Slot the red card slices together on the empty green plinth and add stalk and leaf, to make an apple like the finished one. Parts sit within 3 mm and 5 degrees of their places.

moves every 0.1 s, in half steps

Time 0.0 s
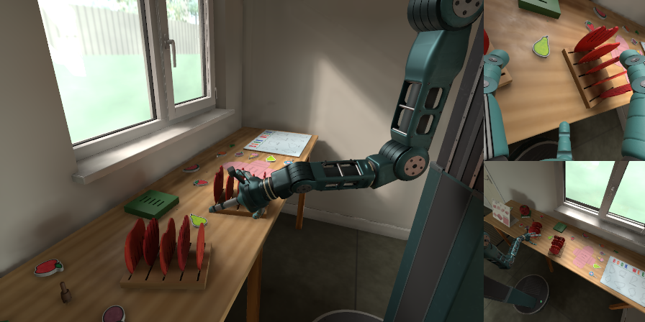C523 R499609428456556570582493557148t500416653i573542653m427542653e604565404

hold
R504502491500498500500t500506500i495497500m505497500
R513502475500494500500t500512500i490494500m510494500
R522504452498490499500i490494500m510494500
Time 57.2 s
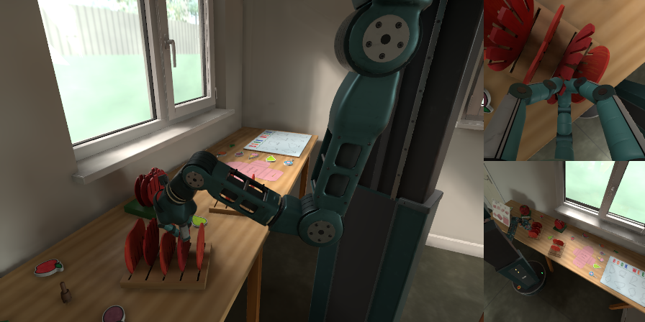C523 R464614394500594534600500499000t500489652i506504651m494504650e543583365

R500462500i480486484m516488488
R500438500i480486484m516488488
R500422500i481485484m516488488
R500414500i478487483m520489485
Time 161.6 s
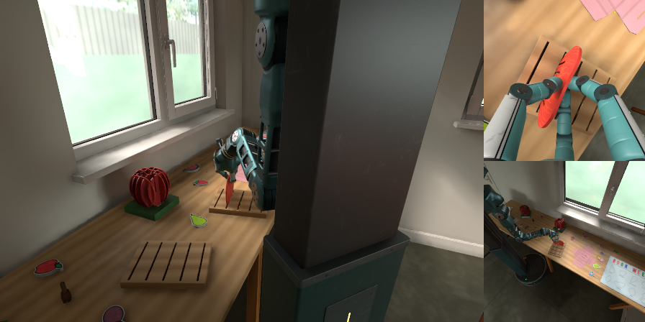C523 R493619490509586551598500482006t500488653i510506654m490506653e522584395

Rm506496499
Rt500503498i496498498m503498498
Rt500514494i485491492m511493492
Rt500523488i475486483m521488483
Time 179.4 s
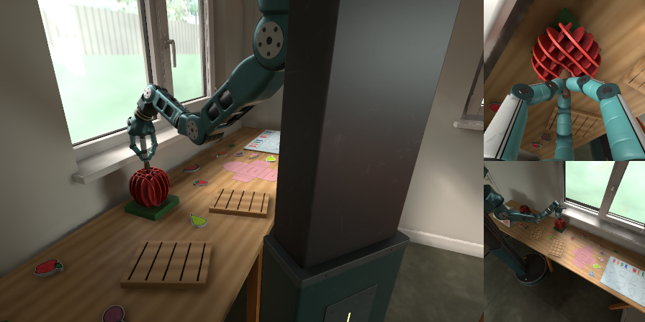C523 R413597482501600499598499481004t500492652i510506652m490506652e476553434

hold
hold
hold
hold
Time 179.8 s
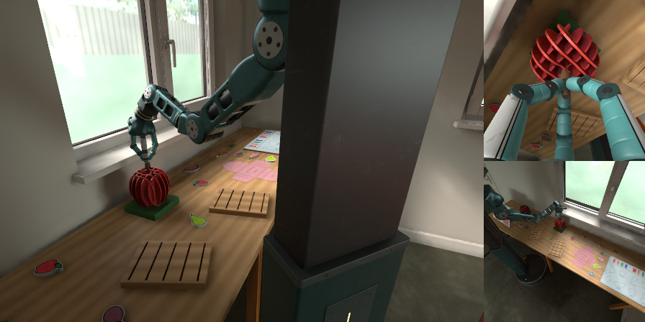C523 R413597482501600499598499481004t500492652i510506652m490506652e476553434

R500510500
R500520500
R500522498
R500518498
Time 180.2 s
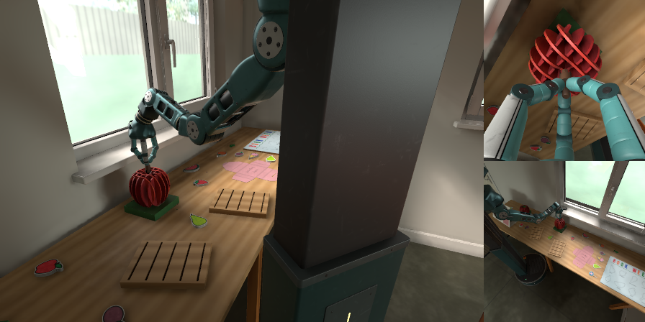C523 R413600482501600499598499481004t500492652i510506652m490506652e477554434

R500512498
hold
hold
hold
R502504500
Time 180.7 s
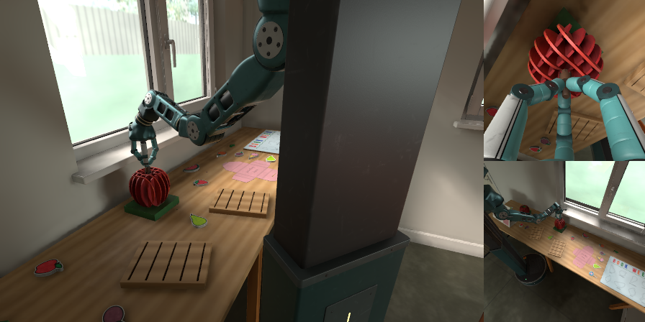C523 R413601482501600499598499481004t500492652i510506652m490506652e477554434

R502512500
R502514500
R500514500
R500516502
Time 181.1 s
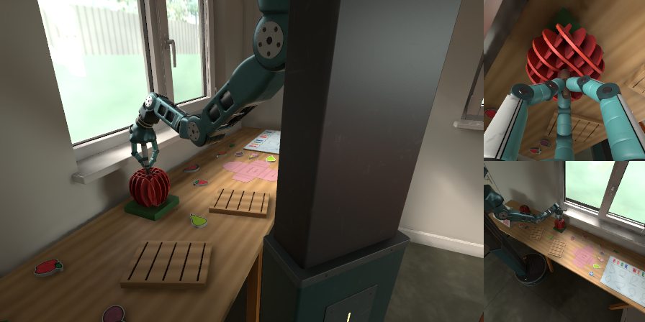C523 R414604482500600499598499481004t500492652i510506652m490506652e477554433

R499516502
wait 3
Rt500505498i493497497m507497497
Rt500501500i499500500m501500500
Rt500499500i501500500m499500500
Rt500498500i501501500m499501500
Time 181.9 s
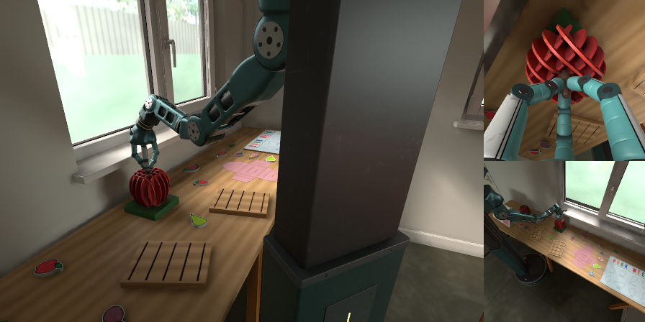C523 R413605482500600499598499481007t500490653i512507652m489506653e477554433

Rt500498499i502501499m498501499
Rt500497499i502501499m498501499
Rt500494500i504502500m496502500
hold
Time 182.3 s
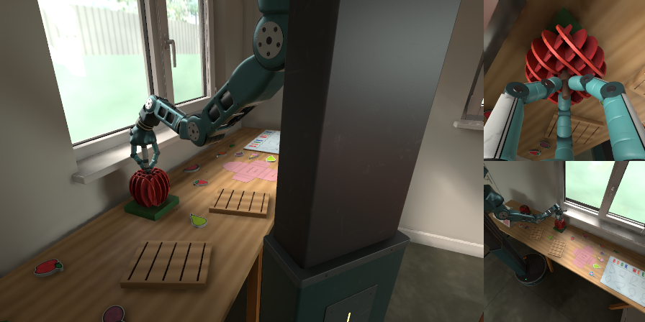C523 R413606482501600499598499481014t500486652i514508652m486508652e477554433

R500500500i501501501m498501501
hold
R500490500t500499500
R500474500
R500460500t500494500i505503500m495503500
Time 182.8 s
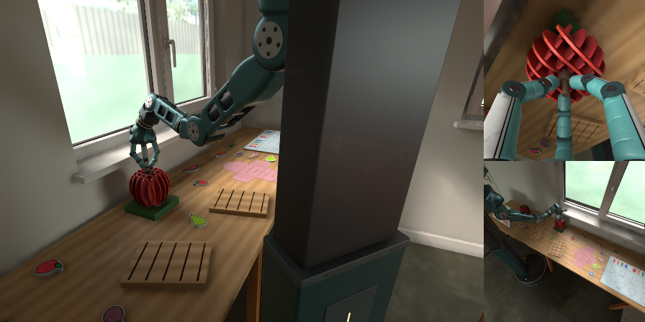C523 R413603482500600499598499481018t500483652i515509652m485509653e477554433

R500452500t500494500
R500452500
R500460500
R500474500
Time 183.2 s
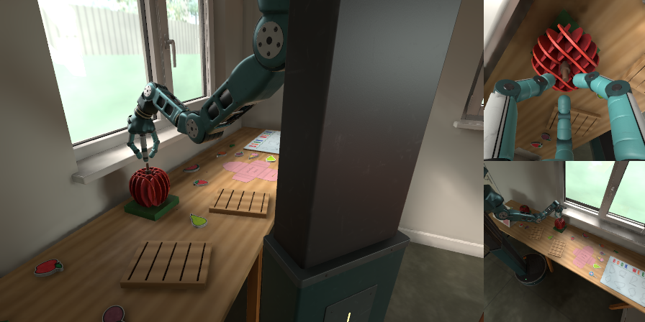C523 R413594482500600499598500481029t500477652i520511652m480511653e476552434

R500488500
hold
hold
R501498506508492498500t500497500i503502500m498501500
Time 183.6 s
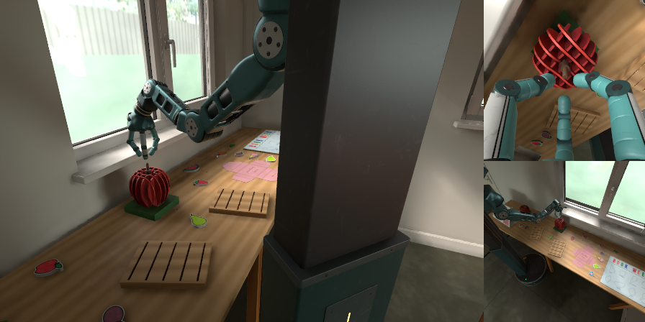C523 R413593482501600499598499481029t500477652i520511652m480512653e476552435

R501494514516484496500t500496500i504502500m496502500
R503492522525474494500t500496500
R502490528533466492500
R500488535543456490500
